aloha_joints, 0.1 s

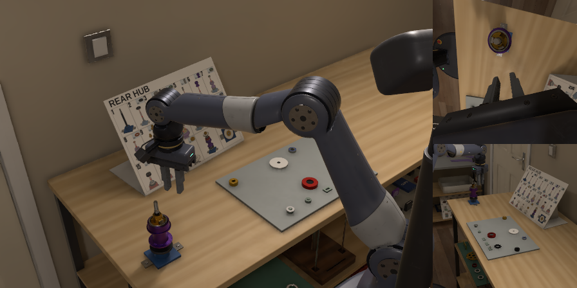R joints -27 39 57 0 84 -91, 537 248 171, 0 0 -100, 88 48 0, 24. Torso joints 426. Base. Camera -348 741 938, 69 -49 -54, -60 -80 -4
[-0.478, 0.683, 0.999, 0.001, 1.461, -1.596, 0.22, 0.426, 0.000, 0.000, 0.000]

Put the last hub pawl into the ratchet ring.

[-0.410, 0.620, 1.111, 0.001, 1.414, -1.517, 0.22, 0.426, 0.000, 0.000, 0.000]
